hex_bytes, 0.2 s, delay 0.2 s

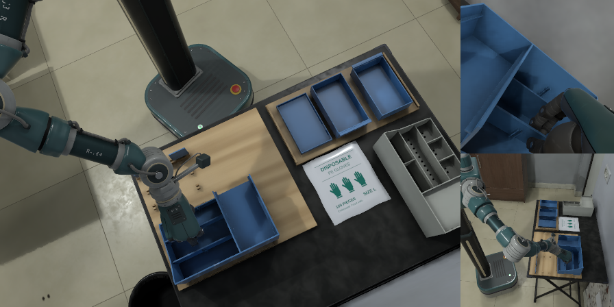R -181 948 101, 2 100 -9, 37 -10 -92, 0, tips 15 39 124, 23 52 125, 5 53 125, -10 43 56, -22 42 51. Base. Camera 1004, -10 95 29, 99 10 0

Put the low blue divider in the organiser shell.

8037FC838800800800FFF800800800800800800800800800800800800800800800800800800
